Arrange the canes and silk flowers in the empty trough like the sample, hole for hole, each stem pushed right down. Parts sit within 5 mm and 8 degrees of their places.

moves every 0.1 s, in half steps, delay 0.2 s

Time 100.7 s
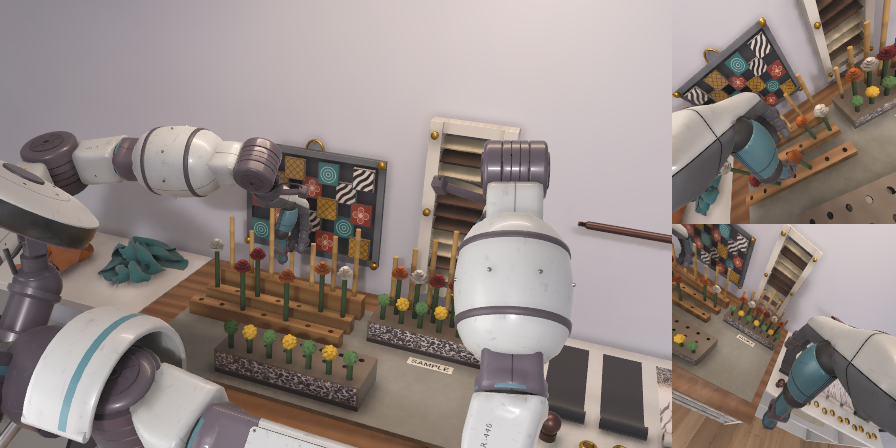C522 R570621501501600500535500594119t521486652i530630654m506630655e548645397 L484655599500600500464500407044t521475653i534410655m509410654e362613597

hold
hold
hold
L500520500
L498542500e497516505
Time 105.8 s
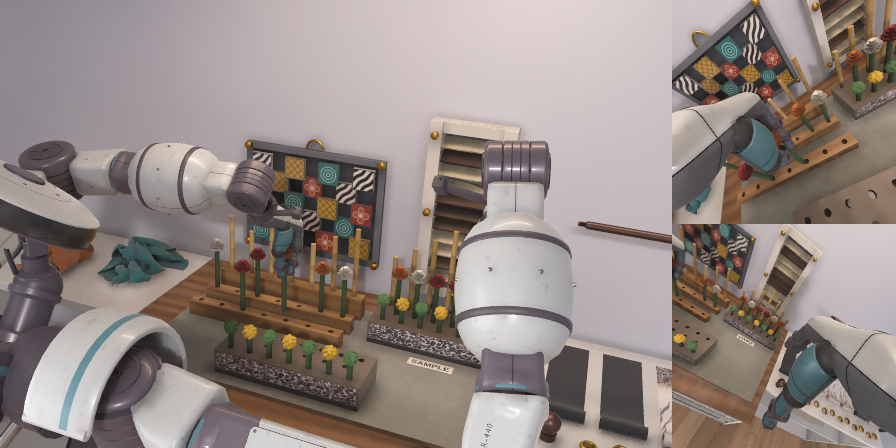C522 R570621501500600500535500594119t521486652i530630654m506630655e548645397 L482664597501600501464501407000t521456653i533437654m509433654e359619599

L451494409t501493498m500504498
L454500415499500502500t501492498i499504499
L458504424m500505498e493488498
L467510440497500503500e499490496
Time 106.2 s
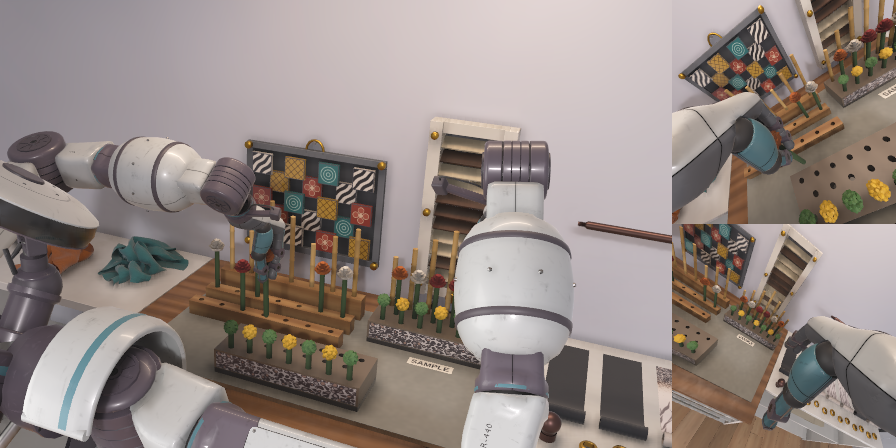C522 R570621501500600500535500594119t521486652i530630654m506630655e548645397 L472660580501600500464501407000t521456653i533437654m509433654e355614599

L477512458
L488510478
L496506491
L500502498
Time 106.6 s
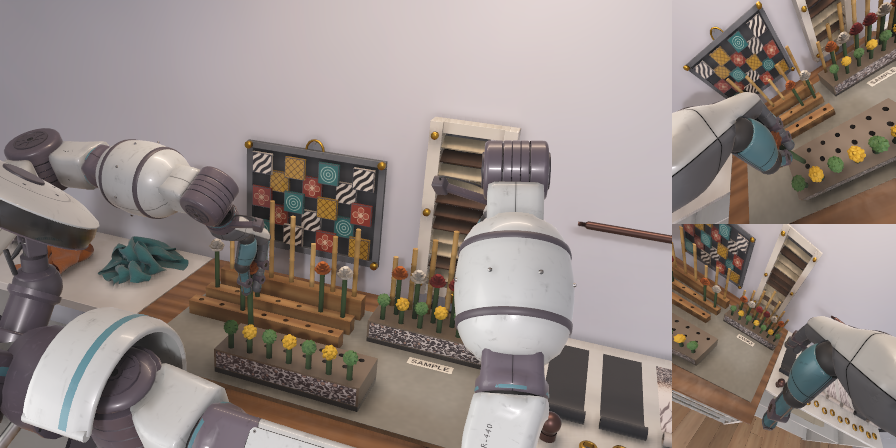C522 R570621501501600500535500594119t521486652i530630654m506630655e548645397 L466662569501600499464499407000t521456653i533437655m509434654e354613598

hold
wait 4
L500500502
hold
hold
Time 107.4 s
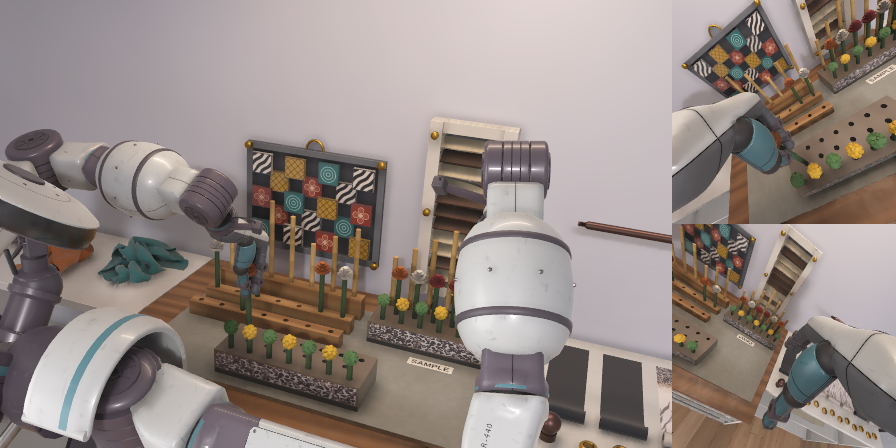C522 R570621501501600500535500594119t521486652i530630654m506630655e548645397 L466662568500600499464499407000t521456653i533437655m509434654e354613598

hold
L499512502
L497524503
L497526503
L498520500
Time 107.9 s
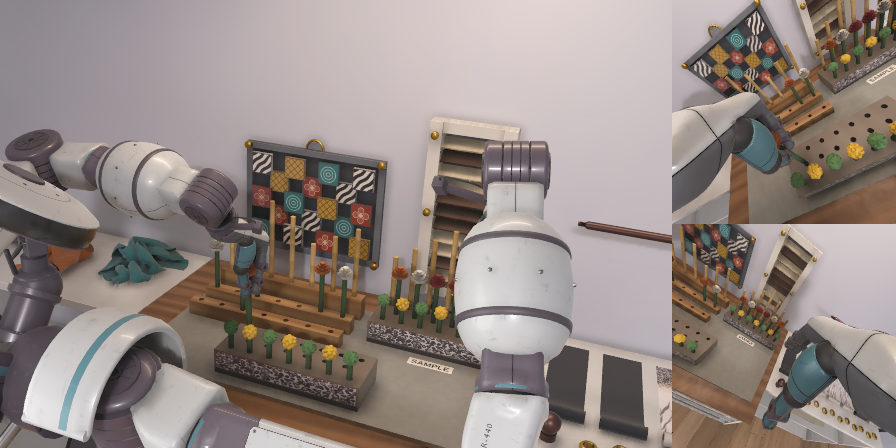C522 R570621501501600500535500594119t521486652i530630654m506630655e548645397 L466663569500600499464499407000t521456653i533437655m509434654e354613599

L500518500
L502522500
L502530500
L502534500499500502500e505512503
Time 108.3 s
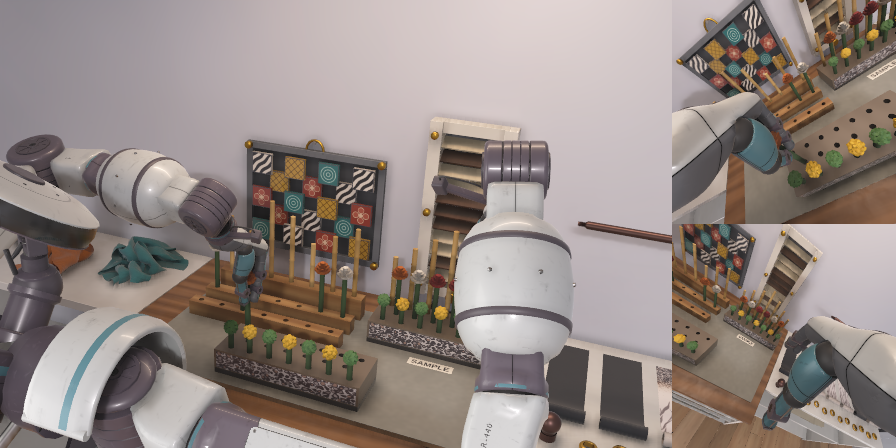C522 R570621501501600500535500594119t521486652i530630654m506630655e548645397 L465668569500600499464499407000t521456653i533437655m509434654e354616599

L502538501e510510500
L504536501499500502500
L502532500500500502500
L500518502
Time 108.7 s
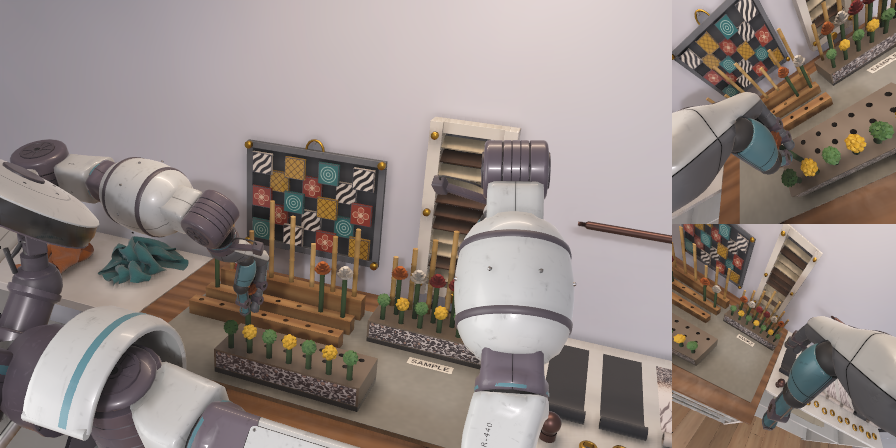C522 R570621501501600500535500594119t521486652i530630654m506630655e548644397 L466674569499600498464498407000t521456653i533437655m509434654e355619600

L500510500
L500502500
hold
Lt502491498
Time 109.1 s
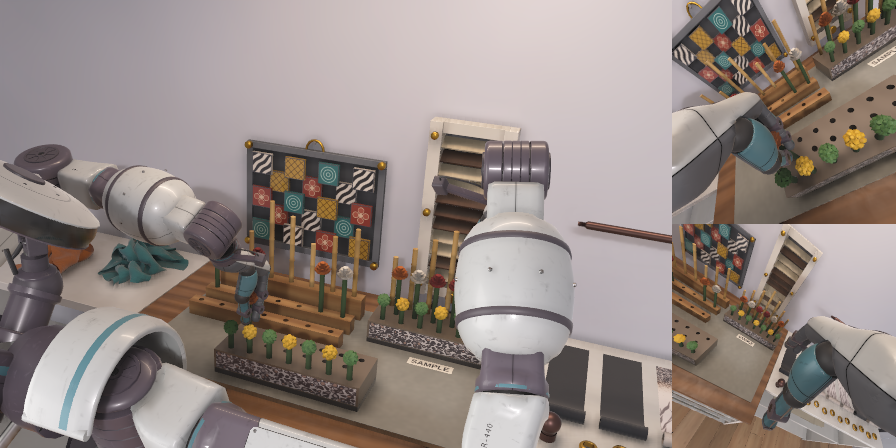C522 R570621501501600500535500594119t521486652i530630654m506630655e548645397 L466679569498600498464498407000t521456653i533437655m509434654e356621600

Lt501493498i500502499m499503498
Lt500498500i500501500m500501500
Lt500501500i500499500m500499500
hold
Lt500501500i499499500m500499500
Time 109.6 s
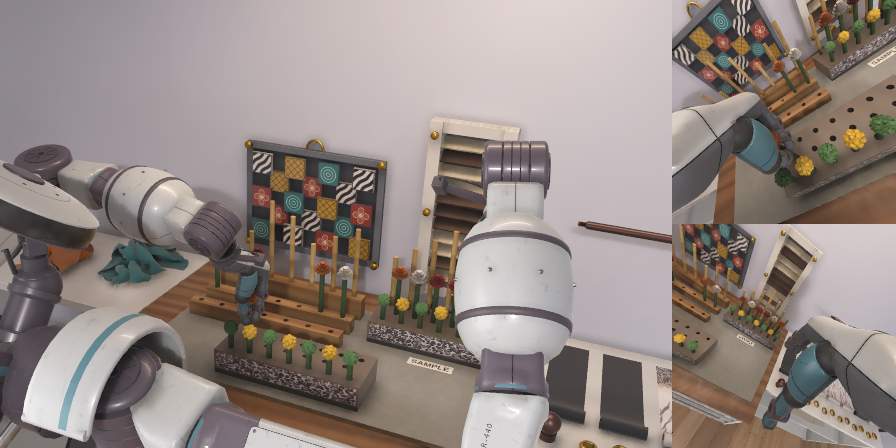C522 R570621501501600500535500594119t521486652i530630654m506630655e548645397 L466679569498600498464498407001t521457653i534437655m509433654e356621600

Lm500498500
Lt500503500i500497500m500496500
Lt500507500i500492499m500490500
Lt500510500i500483499m500487500
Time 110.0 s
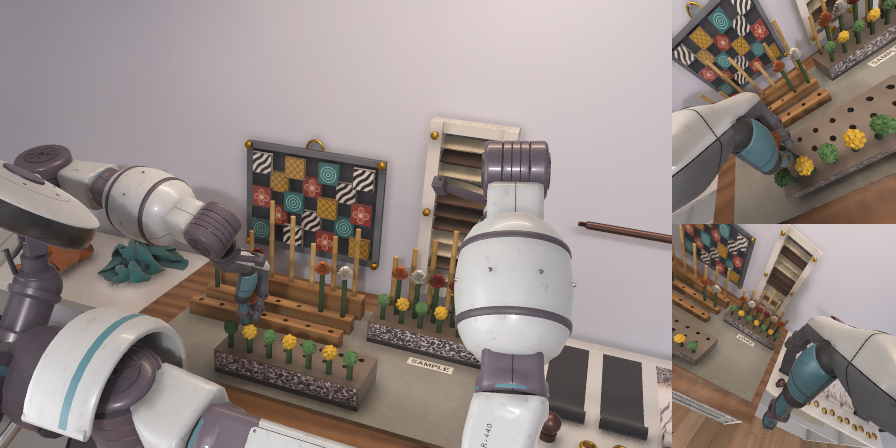C522 R570621501501600500535500594119t521486652i530630654m506630655e548645397 L466679569498600498464498407004t521458653i533435655m509432654e356621600

Lt500511500i500481500m500488500
Lt500511500i500485500m500489500
Lt500510500i500489500m500491500
hold
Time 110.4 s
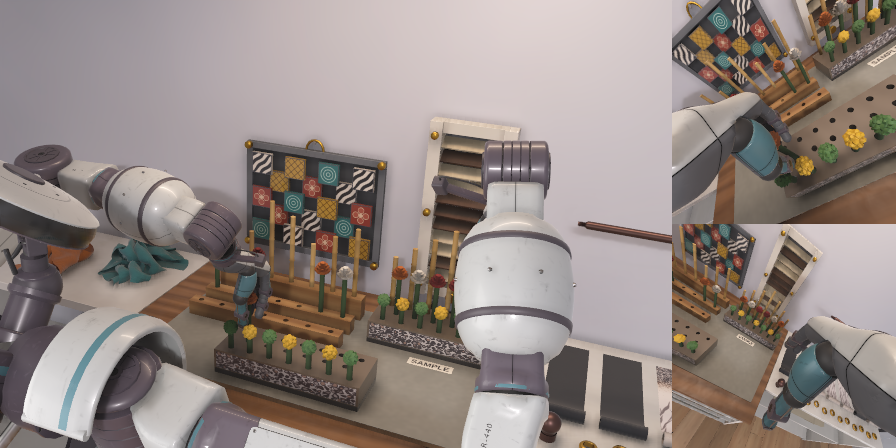C522 R570621501501600500535500594119t521486652i530630654m506630655e548645397 L466679569498600498464498407031t521469653i533418654m509418654e356621600

Lt500503500
L500498500
L500482500
L500460500t501499500
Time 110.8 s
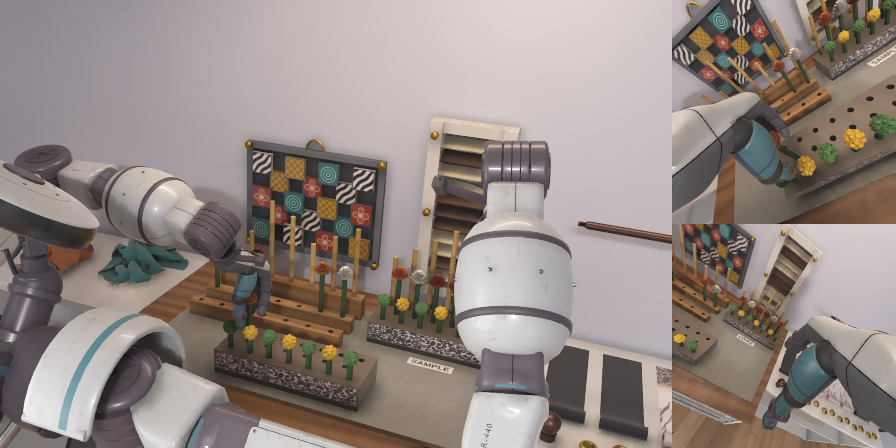C522 R570621501501600500535500594119t521486652i530630654m506630655e548645397 L466679569498600498464498407046t521477653i533410654m509410654e356621600

L500436500t501498500
L502424501e497454488
L518422514t500498500
L536428528
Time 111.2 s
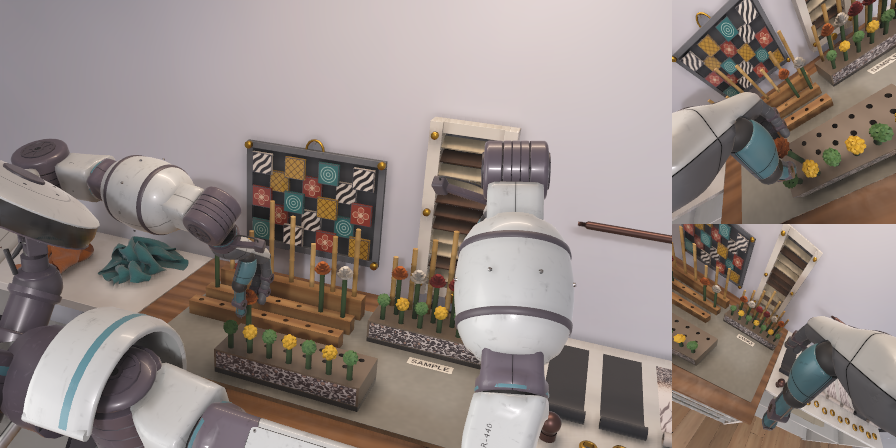C522 R570621501501600500535500594119t521486652i530630654m506630655e548645397 L466668569498600498464498407045t521475653i533410654m509410654e355616599

L561450547500498500500
L579472561500496500500e550488487
L589486567501494498500e560492485
L591488568503494497500
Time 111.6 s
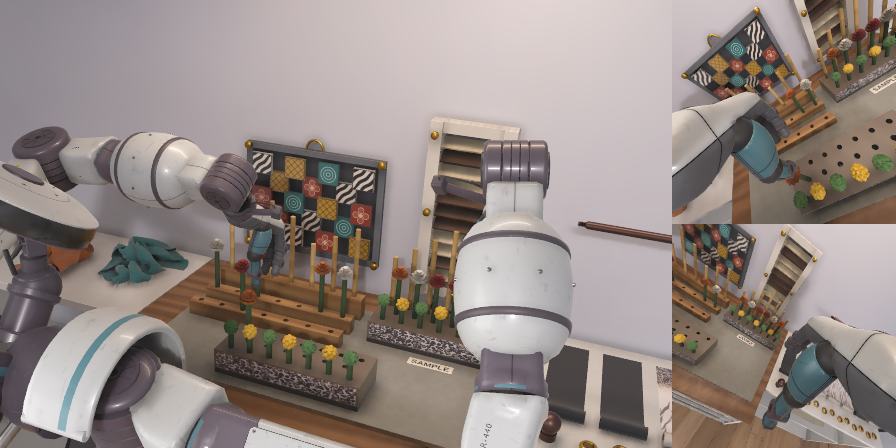C522 R570621501501600500535500594119t521486652i530630654m506630655e548645397 L475657576498600498465497406043t521474653i533410654m509410654e359611597

L589492568503494497500
L589492568503494497500
L591496568e567506479
L589498568503496497500e572500474
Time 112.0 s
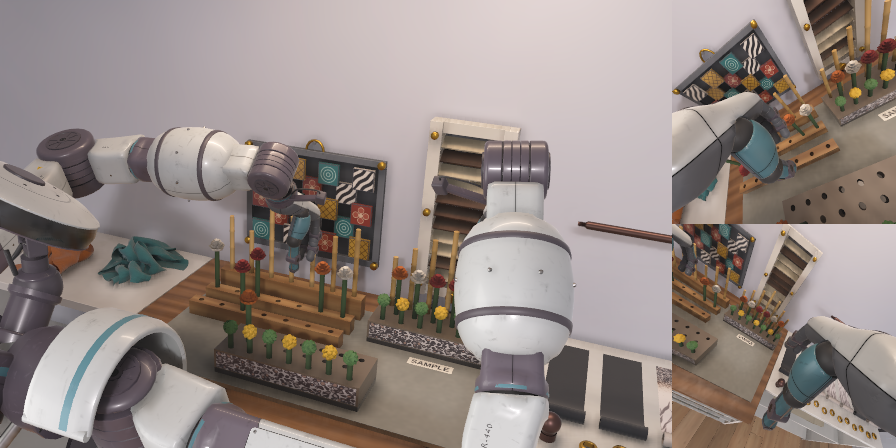C522 R570621501501600500535500594119t521486652i530630654m506630655e548645397 L493654590498600498469498405043t521474653i533410654m509410654e372611594

L582502564505496497500
L571504554505496497500
L553508538
L533508527
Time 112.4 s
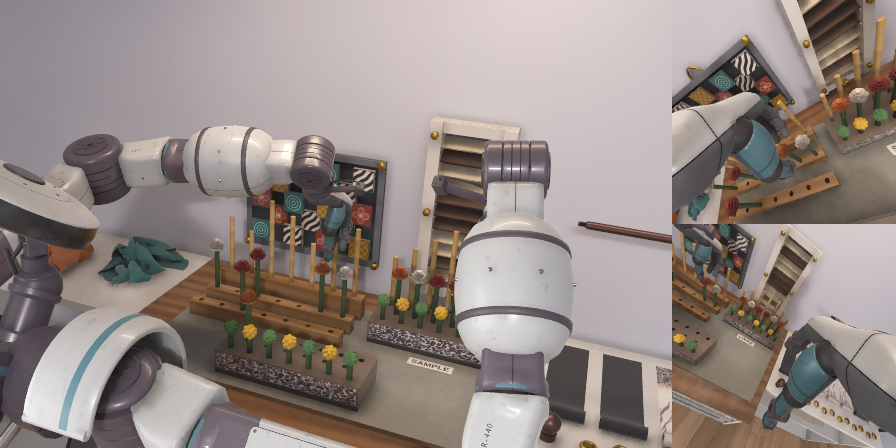C522 R570621501501600500535500594119t521486652i530630654m506630655e548645397 L510654603499600499471499404043t521474653i533410654m509410654e386612589

L516506513
L505502505501500498500
L500500500
hold
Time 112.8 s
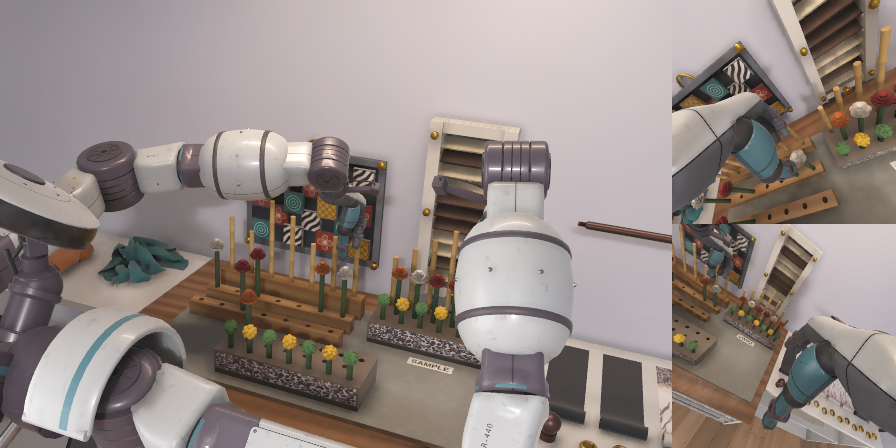C522 R570621501501600500535500594119t521486652i530630654m506630655e548645397 L516655608499600500472500404043t521474653i533410654m509410654e394614586

hold
hold
L500520500
L498544500e498516507
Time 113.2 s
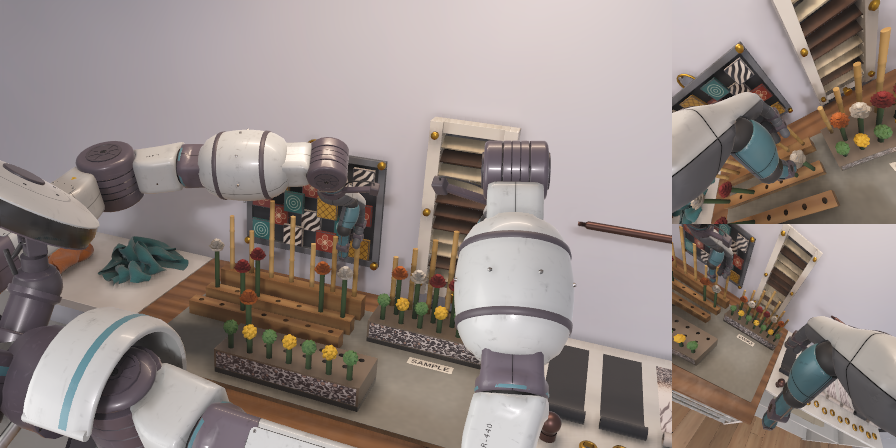C522 R570621501501600500535500594119t521486652i530630654m506630655e548645397 L516655608500600500472500404043t521474653i533410654m509410654e393614587

L499572502e497532511
L499586502e493542514
L500590500e497548513
L500582500e496538509
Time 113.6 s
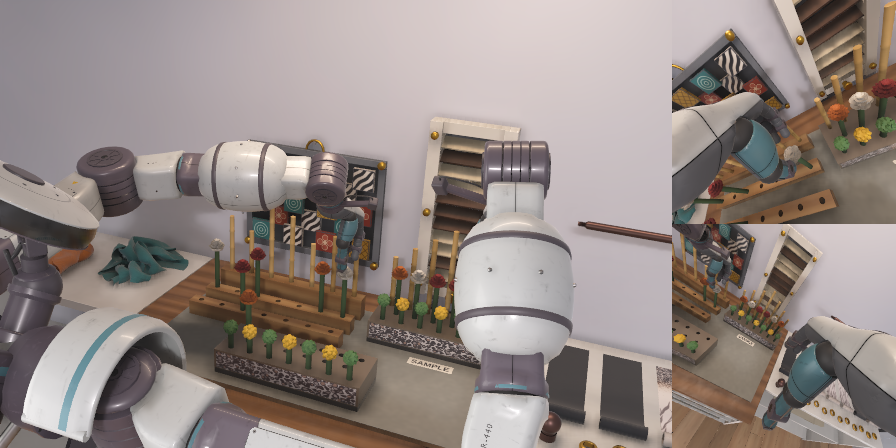C522 R570621501501600500535500594119t521486652i530630654m506630655e548645397 L516665608500600501472500404043t521474653i533410654m509410654e393617588

Re500498500 L501562498
L500538498500500498500
L498524499
hold
